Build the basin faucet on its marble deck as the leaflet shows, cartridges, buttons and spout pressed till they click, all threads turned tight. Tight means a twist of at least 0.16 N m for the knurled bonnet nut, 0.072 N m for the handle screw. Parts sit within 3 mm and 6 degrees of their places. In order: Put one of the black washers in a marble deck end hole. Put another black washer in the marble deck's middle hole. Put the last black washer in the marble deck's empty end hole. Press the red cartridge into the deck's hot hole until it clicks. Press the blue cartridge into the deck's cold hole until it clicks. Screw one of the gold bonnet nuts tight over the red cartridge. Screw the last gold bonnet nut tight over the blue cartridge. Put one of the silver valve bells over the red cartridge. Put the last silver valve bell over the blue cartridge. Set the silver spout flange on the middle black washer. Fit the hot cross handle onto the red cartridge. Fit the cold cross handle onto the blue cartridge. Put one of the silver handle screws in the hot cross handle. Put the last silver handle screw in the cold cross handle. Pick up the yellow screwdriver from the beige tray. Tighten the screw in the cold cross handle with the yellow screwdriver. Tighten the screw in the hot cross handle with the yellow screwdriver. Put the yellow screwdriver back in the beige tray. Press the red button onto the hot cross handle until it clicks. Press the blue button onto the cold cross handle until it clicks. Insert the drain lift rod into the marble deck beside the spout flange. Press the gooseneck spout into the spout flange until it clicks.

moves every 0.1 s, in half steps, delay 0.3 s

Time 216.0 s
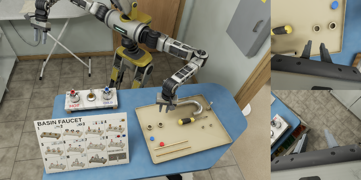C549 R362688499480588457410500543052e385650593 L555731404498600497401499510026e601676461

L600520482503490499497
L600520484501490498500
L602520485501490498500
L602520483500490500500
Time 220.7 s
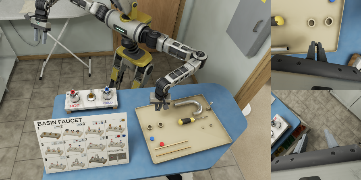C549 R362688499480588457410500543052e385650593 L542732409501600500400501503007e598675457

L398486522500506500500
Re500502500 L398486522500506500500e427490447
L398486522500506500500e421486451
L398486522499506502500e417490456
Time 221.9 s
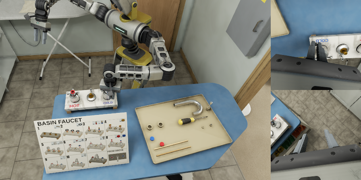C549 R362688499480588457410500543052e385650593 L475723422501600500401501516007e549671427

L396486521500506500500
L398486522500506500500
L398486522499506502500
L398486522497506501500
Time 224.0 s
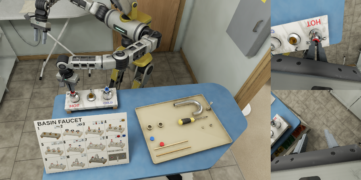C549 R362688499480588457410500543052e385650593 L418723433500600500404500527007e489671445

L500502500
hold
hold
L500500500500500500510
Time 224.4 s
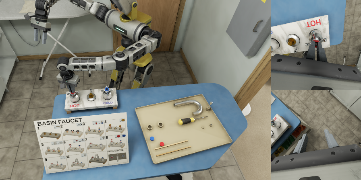C549 R362688499480588457410500543052e385650593 L418725433500600500404500527007e489672444

L500500500500500500509
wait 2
L500488500
L503466499
L518450495500498500500
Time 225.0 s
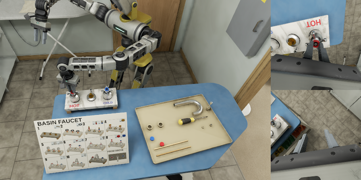C549 R362688499480588457410500543052e385650593 L418725433500600500404500527016e489672444

L547448490500496500500
L576464485500496500500
L594490482502494501500
L602508483503494499500
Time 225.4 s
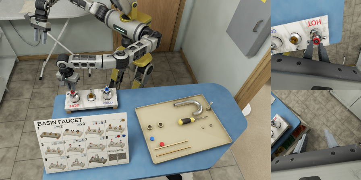C549 R362688499480588457410500543052e385650593 L419719433500600500404500526016e491669443

L605516482501494498500
L603516481501492498500e605500467
L603516481501492498500e605504475
L603516481501494498500e602510483
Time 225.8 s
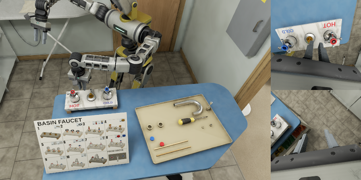C549 R362688499480588457410500543052e385650593 L438715430500600500403500523016e510667432

L605516482501494498500e602508491
L605516482501492498500
L603516481500492500500
L603516481502494501500
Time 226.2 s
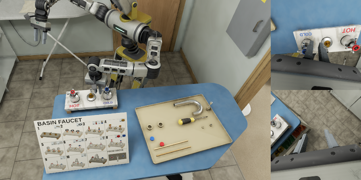C549 R362688499480588457410500543052e385650593 L460718426500600500402500518016e533668427

L603514481503494499500
L603514481501494498500
L603516481501494498500
L603516481501494498500
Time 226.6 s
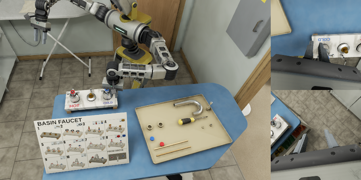C549 R362688499480588457410500543052e385650593 L483722422499600500401499512016e555671428

L603514481500494500500
L603514481500492500500
L603514481500492500500
L603514481501494498500
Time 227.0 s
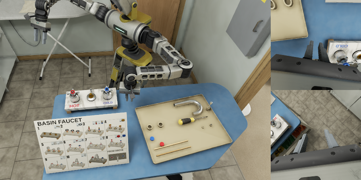C549 R362688499480588457410500543052e385650593 L506725419500600500400500508016e576674436

L603514481501494498500
L603516481501494498500
L603516481498494499500
L601514480498492499500
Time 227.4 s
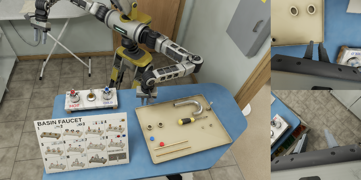C549 R362688499480588457410500543052e385650593 L528728415500600500400500502016e592675449

Re499500502 L602514483500492500500e532508550
L603514481500494500500
L603516481500494500500
L603516481501494498503
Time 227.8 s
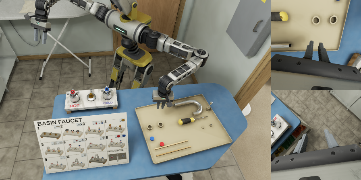C549 R362688499480588457410500543052e385650593 L551732411500600500400500497016e602675462

L601514480501492498500
L601514480498492499500e508506521
L602514483498494499500e507508517
L602514483500494500500e503504509
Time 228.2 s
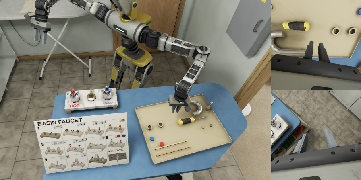C549 R362688499480588457410500543052e385650593 L573735408500600500400500492019e607676472

L603514481501494498500e499500497
L602514478499494497500e495500488
L601516480498492499500e493502483
L599514482500492500500e487506475
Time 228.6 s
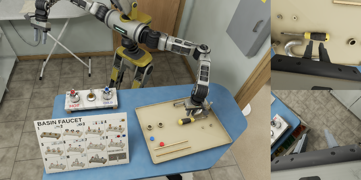C549 R362688499480588457410500543052e385650593 L596738404499600500401499487019e608677475

L594514482500494500500
L576516485499496497500
L548518488499498497500
L523514493
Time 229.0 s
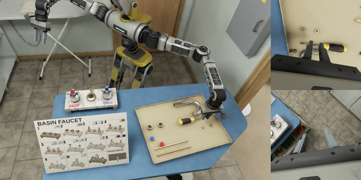C549 R362688499480588457410500543052e385650593 L618741401499600500402499482019e606678471

L508506496
hold
hold
hold
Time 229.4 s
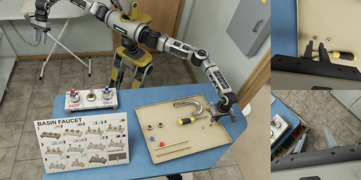C549 R362688499480588457410500543052e385650593 L630745399500600500402500480019e603678464

L500518500500498500497
L499534502
L499540502
L499538502
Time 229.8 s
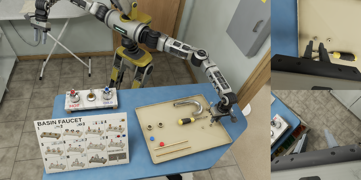C549 R362688499480588457410500543052e385650593 L630745399500600500402500480019e603678464

L500530500
L501520498
hold
L500502500
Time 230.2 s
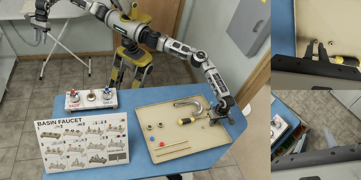C549 R362688499480588457410500543052e385650593 L630753399500600500402500479016e602679463

hold
L499500502500500500484
hold
L500500500
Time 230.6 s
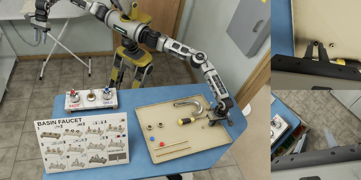C549 R362688499480588457410500543052e385650593 L630755399500600500402500479016e601679461

hold
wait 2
L497478501
L491456501
L470440507500502500500
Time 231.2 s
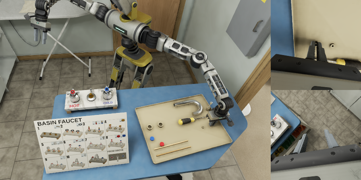C549 R362688499480588457410500543052e385650593 L630755399500600500402500479007e601679462

L446436510500504500500e524494548
L424448515500506500500e523498545
L408468518502506501500e516498535
L398482522502508501500e511498525
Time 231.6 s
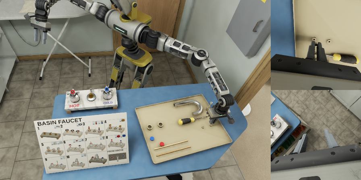C549 R362688499480588457410500543052e385650593 L627747399500600500402500480007e604678466

L396484521501508503500e507500517
L396484521501508503500
L396486521502508501500
L396486521502506501500
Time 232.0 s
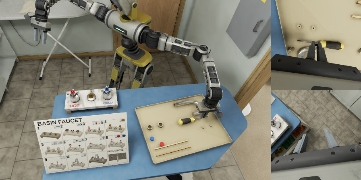C549 R362688499480588457410500543052e385650593 L608739403501600500401501485008e608677475

L396484523499506502500
L396484523499508502500e491506482
L398484523502508501500
L400484524502508501500
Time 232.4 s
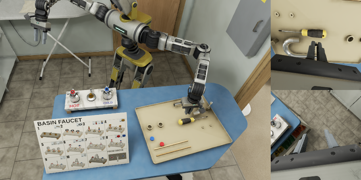C549 R362688499480588457410500543052e385650593 L586735407501600500400501490008e608676475

L400484524502508501500
L399484526501508503500
L399484526499508502500
L400484528500506500500
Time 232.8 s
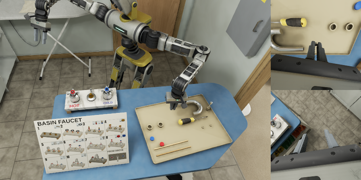C549 R362688499480588457410500543052e385650593 L564732411501600500400501496008e606676470

L400484528500506500500
L400484530502508501500
L402484531501508503500
L403484532499508502500
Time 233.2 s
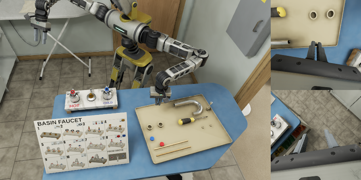C549 R362688499480588457410500543052e385650593 L542728417500600500400500501008e600675459

L403484534500508500500
L400484535500506500500e422490443
L401484533500506500500e414482447
L403484534500508500500
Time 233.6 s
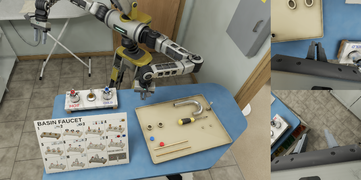C549 R362688499480588457410500543052e385650593 L520724423500600500400500507008e589675446

L403484534501508503500
L402484535501506503500
L403484534500506500500
L405484532500508500500
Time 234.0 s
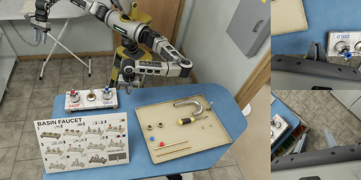C549 R362688499480588457410500543052e385650593 L499721430501600500401501512008e570672433

L412486530499508502500
L438498522
L465508512
L485508506
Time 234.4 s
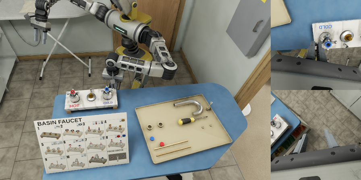C549 R362688499480588457410500543052e385650593 L477717437501600500402501518008e548670427

hold
L500500500
hold
hold
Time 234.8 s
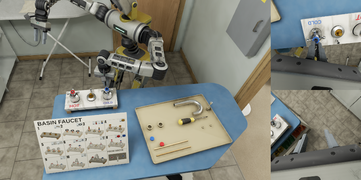C549 R362688499480588457410500543052e385650593 L468718440500600500402500519008e539669426

hold
L500510500
L500520500
L500522500
L500516500
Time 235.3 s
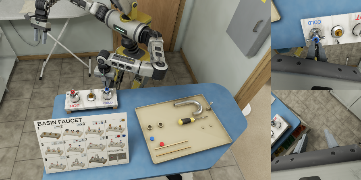C549 R362688499480588457410500543052e385650593 L468718440500600500402500519008e539669426

L500514500
L500514500
L500516500
L500514500
